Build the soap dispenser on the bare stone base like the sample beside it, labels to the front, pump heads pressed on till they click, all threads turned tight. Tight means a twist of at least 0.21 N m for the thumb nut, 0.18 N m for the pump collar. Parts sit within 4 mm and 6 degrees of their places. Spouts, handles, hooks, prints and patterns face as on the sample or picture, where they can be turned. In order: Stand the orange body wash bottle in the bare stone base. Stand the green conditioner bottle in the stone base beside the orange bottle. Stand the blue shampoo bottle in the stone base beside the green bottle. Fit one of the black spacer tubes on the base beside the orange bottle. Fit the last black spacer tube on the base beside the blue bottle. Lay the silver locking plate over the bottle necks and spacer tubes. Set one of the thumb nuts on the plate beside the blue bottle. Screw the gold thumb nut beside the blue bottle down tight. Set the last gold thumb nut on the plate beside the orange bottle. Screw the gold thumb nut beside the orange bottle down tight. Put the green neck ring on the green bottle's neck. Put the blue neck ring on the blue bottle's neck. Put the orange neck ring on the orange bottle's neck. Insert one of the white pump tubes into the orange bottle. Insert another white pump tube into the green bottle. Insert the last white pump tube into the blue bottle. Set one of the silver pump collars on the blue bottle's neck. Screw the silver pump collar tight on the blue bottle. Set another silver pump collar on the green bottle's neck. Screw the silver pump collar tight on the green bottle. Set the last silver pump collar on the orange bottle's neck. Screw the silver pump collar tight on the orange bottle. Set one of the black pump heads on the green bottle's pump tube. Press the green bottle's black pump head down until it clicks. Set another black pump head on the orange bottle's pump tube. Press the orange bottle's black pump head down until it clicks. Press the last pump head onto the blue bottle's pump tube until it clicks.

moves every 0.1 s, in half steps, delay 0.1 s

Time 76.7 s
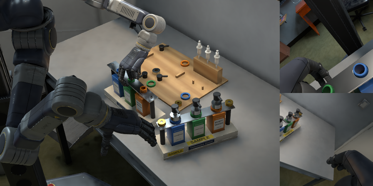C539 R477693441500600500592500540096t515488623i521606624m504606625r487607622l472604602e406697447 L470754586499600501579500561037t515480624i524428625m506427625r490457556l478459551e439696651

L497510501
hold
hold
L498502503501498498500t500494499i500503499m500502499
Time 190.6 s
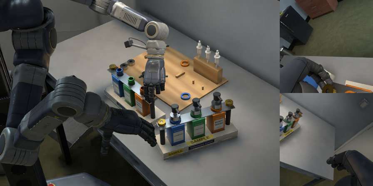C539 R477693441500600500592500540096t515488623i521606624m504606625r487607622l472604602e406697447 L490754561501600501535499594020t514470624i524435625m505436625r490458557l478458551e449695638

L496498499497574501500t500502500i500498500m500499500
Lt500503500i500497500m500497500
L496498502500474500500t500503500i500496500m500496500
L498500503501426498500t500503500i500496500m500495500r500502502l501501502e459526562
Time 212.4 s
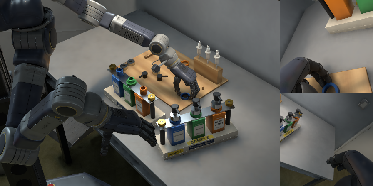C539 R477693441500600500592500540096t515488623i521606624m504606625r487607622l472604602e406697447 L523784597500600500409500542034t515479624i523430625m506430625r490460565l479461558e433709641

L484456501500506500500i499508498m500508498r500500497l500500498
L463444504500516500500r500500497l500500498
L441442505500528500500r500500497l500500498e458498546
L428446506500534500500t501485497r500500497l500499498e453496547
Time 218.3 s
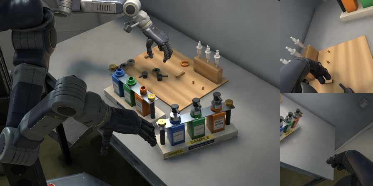C539 R477693441500600500592500540096t515488623i521606624m504606625r487607622l472604602e407698447 L499761633499600499407500537048t515485625i524422626m506422626r490460566l479461559e399708661

L559526548501452498500e540508481
L557528547501452498500e544506482
L559528545501452498500e550502481
L560528547501452498500
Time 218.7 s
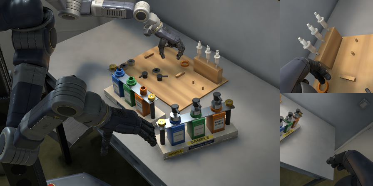C539 R477693441500600500592500540096t515488623i521606624m504606625r487607622l472604602e407697447 L512767644500600499400500501048t515485625i524422626m506422626r490460566l479461559e408710657

L557530547503454499500
L552532544503458499500
L536534530501472498500
L515534513501486498500
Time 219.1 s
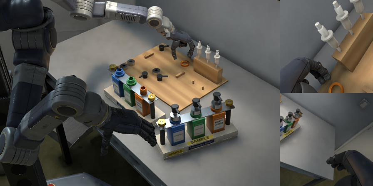C539 R478693441500600500592500540096t515488623i521606624m504606625r487607622l472604602e407697447 L525776654500600499405499468048t515485625i524422626m506422626r490460566l479461559e423708651

L504520505
L499506502
hold
hold
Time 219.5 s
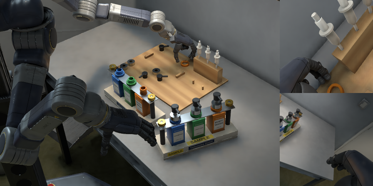C539 R477693441500600500592500540096t515488623i521606624m504606625r487607622l472604602e406697447 L526779655500600500406500466048t515485625i524422626m506422626r490460566l479461559e424708650

L501510498
L501522498
L500522500
L498518499t500495500i500505500m500505500
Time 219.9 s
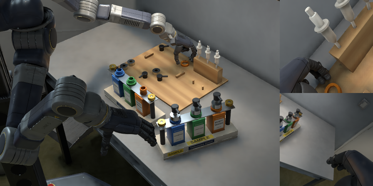C539 R477693441500600500592500540096t515488623i521606624m504606625r487607622l472604602e406697447 L526782654500600500406500466048t515485625i524422626m506422626r490460566l479461559e425709649

L497510501498498499500t500494500i500506500
Li500506500m500506500
L497500501t500495500i500507500m500506500
Lt500495500i500507500m500506500
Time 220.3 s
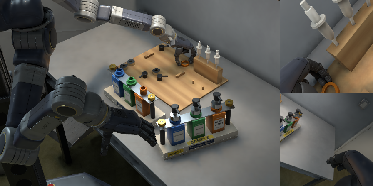C539 R477693441500600500592500540096t515488623i521606624m504606625r487607622l472604602e406697447 L526783654500600500406500465037t515481625i524429626m506428626r490460566l479461559e426709648

Lt500499500i500502500m500506500
Lt501495499i499503499m500502499
Lt501489498i499505498m500504498r500500498l500499498
Lt502483496i499508498m500506497r500500497l501500497
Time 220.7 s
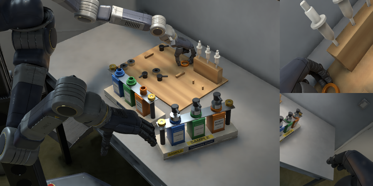C539 R477693441500600500592500540096t515488623i521606624m504606625r487607622l472604602e407697447 L526783654500600500406500465035t515480625i524431626m506430625r490460566l478461559e426709648

L497496501500502500500r500500497l501499497
L497476501t501483496i499509498m499507498r500500497l501499498
L496452495501504498500t501487497i499508498m499507498r500500497l500500498e486494520
L484434477501516498500t501489498i499507498m500506498r500500497l500500498
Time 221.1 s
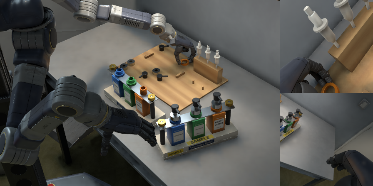C539 R477693441500600500592500540096t515488623i521606624m504606625r487607622l472604602e407698447 L526780654500600500406500466033t515479624i524431626m506430625r490460562l479460556e425709649

L474428457500530500500r500500497l500500498
L468444441499540502500t501488498i499507499r500500497l500499498
L464464433499546502500t501486498r500499497l500499498
L463474431500548500500t501484497i499508498m499507498l500499498
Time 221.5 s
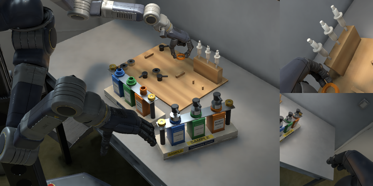C539 R477693441500600500592500540096t515488623i521606624m504606625r487607622l472604602e406697447 L521767644500600500401500490033t515479624i524431626m507430625r490460558l479460553e418709654

L463474431500548500500e480494518
L462474432497548501500r499499499l500499499
L461474434497548501500m500507498
L462474432499548502500r499498499
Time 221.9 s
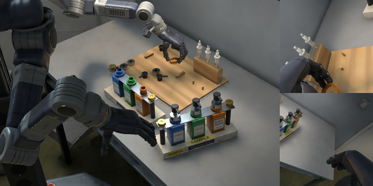C539 R477693441500600500592500540096t515488623i521606624m504606625r487607622l472604602e407698447 L512762628501600500403501526033t514479624i524432625m506430625r490459557l478458551e413708657

L462474432500548500500
L463474431500548500500
L464476433499548502500
L464474433499548502500e520482509
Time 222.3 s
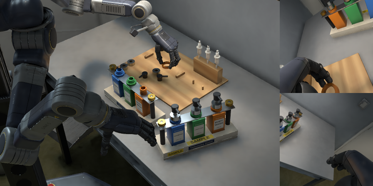C539 R477693441500600500592500540096t515488623i521606624m504606625r487607622l472604602e407697447 L505756613500600500419500559033t514479624i524432625m506430625r490457556l478458551e413707659

L464474433499546502500e524480507
L462474432497546501500t502488498i499506499m500505499e528484502
L462474432498548499500
L462474432500548500500
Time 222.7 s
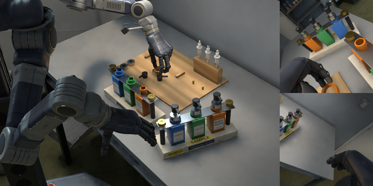C539 R477693441500600500592500540096t515488623i521606624m504606625r487607622l472604602e407697447 L497750598500600500446500584033t514479624i524431625m506430625r490457556l478458551e418703661

L462474432500546500500
L462474432500546500500
L464474433499548502500
L464476433499546502500e552480478
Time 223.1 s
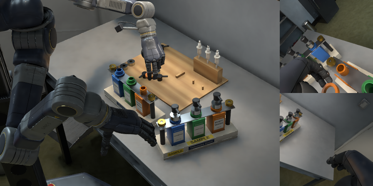C539 R477693441500600500592500540096t515488623i521606624m504606625r487607622l472604602e407697447 L488744580500600500484500599034t515479625i524431626m506430625r490457556l478458551e429699657

L466482437500544500500e549482475
L474504457500530500500e530494477
L486522478497516501500
L495518494
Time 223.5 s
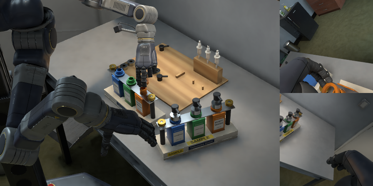C539 R477693441500600500592500540096t515488623i521606624m504606625r487607622l472604602e406697447 L483745570500600500508500600034t515479625i524431626m506430625r490457556l478458551e436698652

L496506499
hold
hold
L497502505
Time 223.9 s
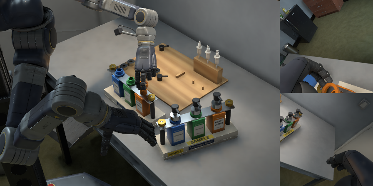C539 R477693441500600500592500540096t515488623i521606624m504606625r487607622l472604602e406697447 L482746570500600499508501600034t515479625i524431626m506430625r490457556l478458551e436698652

L495506507
L497512505
L498516503
L498518503
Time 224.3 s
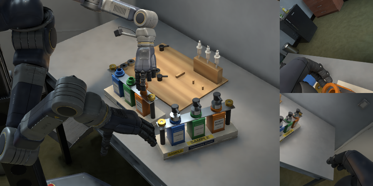C539 R477693441500600500592500540096t515488623i521606624m504606625r487607622l472604602e406697447 L482748571500600499508501600034t515479625i524431626m506430625r490457556l478458551e435699652

L497518501
L497516501
L497516501
L498518503
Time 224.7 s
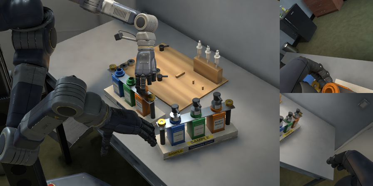C539 R477693441500600500592500540096t515488623i521606624m504606625r487607622l472604602e406697447 L482752571500600499508501600034t515479625i524431626m506430625r490457556l478458551e434701651

L496516502
L497508501
hold
Lt500487497i498507498
Lt500485497i498508498m500506498
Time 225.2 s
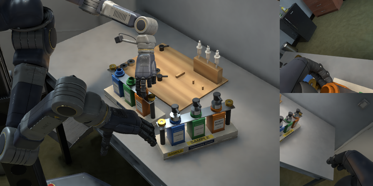C539 R477693441500600500592500540096t515488623i521606624m504606625r487607622l472604602e406697447 L482754571500600499508501600034t515479625i524431626m506430625r490457556l478458551e433702651

Lt500488498i499506499m500505499
Lt500496500i500502500m500502500
L499500502500498500500t500501500i501499500m500499500
Lt500502500i500498500m500498500
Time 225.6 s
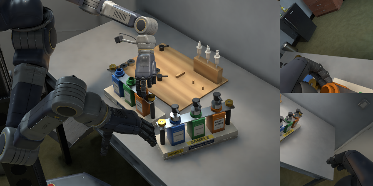C539 R477693441500600500592500540096t515488623i521606624m504606625r487607622l472604602e407697447 L482754571500600499508501600034t515480625i524431626m506430626r490457556l478458551e433702651

L499502502500502500500t500503500i500497500m500496500
Lt500504500i500496500m500495500
L498496503t500506500i500493500m500493500r500500503l501502503
L499476504500498500500t500506500m500493500r500501504l500501503
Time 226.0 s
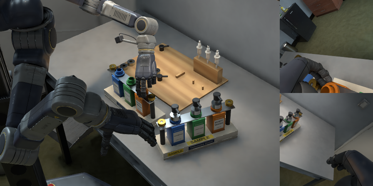C539 R477693441500600500592500540096t515488623i521606624m504606625r487607622l472604602e407697447 L482754571499600500508500600039t515482624i524427626m506427625r490457556l478458551e433702650

L505450511500494500500t500494500i500507500m500504500r500502509l501502508e509480516
L519440528500482500500t500487500i500507500m500512500e502474526
L536444547498470499500i500507500e492478529
L545464558498462499500t500495500i500505500
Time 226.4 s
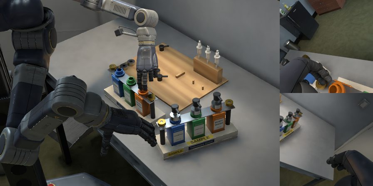C539 R477693441500600500592500540096t515488623i521606624m504606625r487607622l472604602e407697447 L484746573499600500502500600036t515480625i524429626m506428626r490459564l479461558e434698654

L548484560500458500500t500499499i499504499m500501499
L550494561500458500500t501494499i499506499m500503499r500500499l500500499
L550494564500458500500t500498500i500501500m500501500r500500501l500501500
L549494563500458500500m500500501
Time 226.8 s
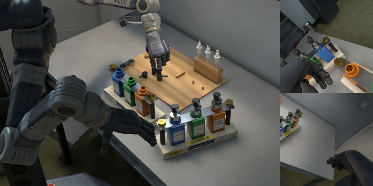C539 R477693441500600500592500540096t515488623i521606624m504606625r487607622l472604602e406697447 L497741588500600499468501595021t515472624i523436625m506435625r490459565l479461559e429697659

L550494561501458498500r500500501e493490514
L550494561501458498500t500501500i500499500m500499500l500499500
L549496563500458500500
L549494563500458500500
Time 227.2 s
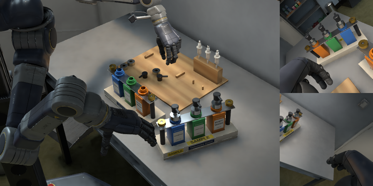C539 R477693441500600500592500540096t515488623i521606624m504606625r487607622l472604602e406697447 L507740600500600499442500582023t515472624i524434626m506434626r490459566l478461560e427696661

L549494563501458498500l501500500
L550494561501458498500
L550494561500458500500e512484504
L548494560500458500500
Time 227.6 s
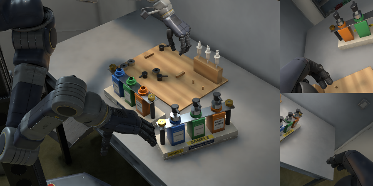C539 R477693441500600500592500540096t515488623i521606624m504606625r487607622l472604602e406697447 L518739614500600499419500559024t515473624i524434626m506434625r490459566l479461560e428695662

L550494561501458498500
L550494561501458498500
L550494561501458498500
L548496560500458500500
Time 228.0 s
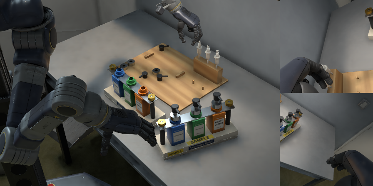C539 R477693441500600500592500540096t515488623i521606624m504606625r487607622l472604602e406697447 L530738627500600499405500530024t515473624i524434626m506434625r490459566l479461560e432691662

L545500558500460500500e531480490
L530514541501472498500
L514528522501486498500
L503522509503494499500
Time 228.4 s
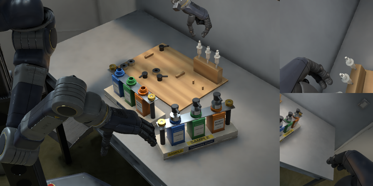C539 R477693441500600500592500540096t515488623i521606624m504606625r487607622l472604602e406698447 L540739639500600499400500502024t515473624i524434626m506434625r490459566l479461560e437688660

hold
L497500501500500500500
L497500501
hold
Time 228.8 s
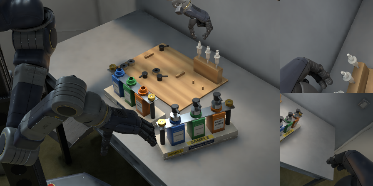C539 R477693441500600500592500540096t515488623i521606624m504606625r487607622l472604602e406698447 L541741640500600500400500499024t515473624i524434626m506434625r490459566l479461560e438689658

L497500501
L496512499
L496526499
L497534501
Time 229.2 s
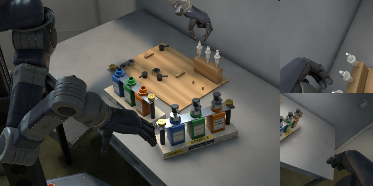C539 R477693441500600500592500540096t515488623i521606624m504606625r487607622l472604602e406698447 L540744640500600500400500500024t515473624i524434626m506434625r490459566l479461560e438689658

L497534501
L497528501
L497520501t500496500i500505500m500504500
L497510501i500506500m500505500
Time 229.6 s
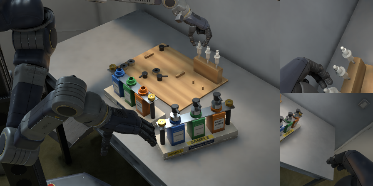C539 R477693441500600500592500540096t515488623i521606624m504606625r487607622l472604602e406698447 L540751640500600500400500500023t515472624i524434626m506434625r490459566l479461560e438692656

Lt500496500i500506500m500505500
Lt500496500i500506500m500505500
Lt500496500i500506500m500505500
Lt500496500i500506500m500505500
